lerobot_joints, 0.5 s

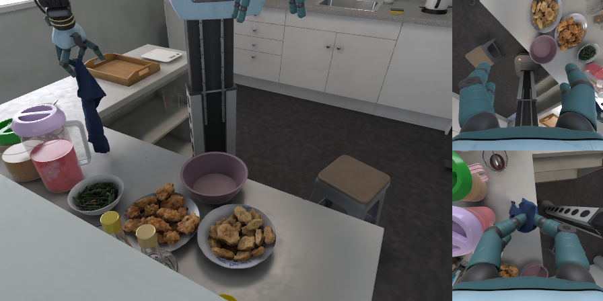R joints 59 135 -84 138 93 -81 -125, 129 -464 338, -31 -1 -95, -60 78 18, 0, tips 19 -6 130, 19 10 130, -19 69 130, -19 -37 131. L joints 114 7 -95 67 -67 98 -30, 495 -6 535, 0 0 -100, 0 -100 0, 112, tips 19 66 131, 19 -66 131, -19 -66 131, -19 66 131. Torso joints 903. Camera 1120 -270 678, -77 21 -60, 27 96 -1
{"right_j1.pos": 59.3, "right_j2.pos": 135.5, "right_j3.pos": -83.8, "right_j4.pos": 138.5, "right_j5.pos": 93.3, "right_j6.pos": -81.1, "right_j7.pos": -125.2, "right_grip.pos": 0, "right_thumb_x.pos": 18.8, "right_thumb_y.pos": -6.1, "right_thumb_z.pos": 129.7, "right_index_x.pos": 18.6, "right_index_y.pos": 10.0, "right_index_z.pos": 129.7, "right_middle_x.pos": -18.6, "right_middle_y.pos": 68.7, "right_middle_z.pos": 129.9, "right_ring_x.pos": -18.6, "right_ring_y.pos": -37.0, "right_ring_z.pos": 130.8, "left_j1.pos": 114.4, "left_j2.pos": 7.4, "left_j3.pos": -94.7, "left_j4.pos": 67.0, "left_j5.pos": -67.1, "left_j6.pos": 98.1, "left_j7.pos": -29.8, "left_grip.pos": 100, "left_thumb_x.pos": 18.6, "left_thumb_y.pos": 66.1, "left_thumb_z.pos": 131.0, "left_index_x.pos": 18.6, "left_index_y.pos": -66.1, "left_index_z.pos": 131.0, "left_middle_x.pos": -18.6, "left_middle_y.pos": -66.1, "left_middle_z.pos": 131.0, "left_ring_x.pos": -18.6, "left_ring_y.pos": 66.1, "left_ring_z.pos": 131.0, "t1.pos": 902.8}

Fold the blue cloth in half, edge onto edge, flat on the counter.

{"right_j1.pos": 58.6, "right_j2.pos": 117.5, "right_j3.pos": -92.0, "right_j4.pos": 137.7, "right_j5.pos": 83.6, "right_j6.pos": -69.3, "right_j7.pos": -109.1, "right_grip.pos": 0, "right_thumb_x.pos": 18.9, "right_thumb_y.pos": -0.5, "right_thumb_z.pos": 126.8, "right_index_x.pos": 18.6, "right_index_y.pos": -2.1, "right_index_z.pos": 124.3, "right_middle_x.pos": -18.6, "right_middle_y.pos": 68.0, "right_middle_z.pos": 129.9, "right_ring_x.pos": -18.6, "right_ring_y.pos": -37.3, "right_ring_z.pos": 130.8, "left_j1.pos": 114.4, "left_j2.pos": 7.5, "left_j3.pos": -94.7, "left_j4.pos": 67.1, "left_j5.pos": -67.1, "left_j6.pos": 98.0, "left_j7.pos": -29.7, "left_grip.pos": 100, "left_thumb_x.pos": 18.6, "left_thumb_y.pos": 66.1, "left_thumb_z.pos": 131.0, "left_index_x.pos": 18.6, "left_index_y.pos": -66.1, "left_index_z.pos": 131.0, "left_middle_x.pos": -18.6, "left_middle_y.pos": -66.1, "left_middle_z.pos": 131.0, "left_ring_x.pos": -18.6, "left_ring_y.pos": 66.1, "left_ring_z.pos": 131.0, "t1.pos": 903.5}
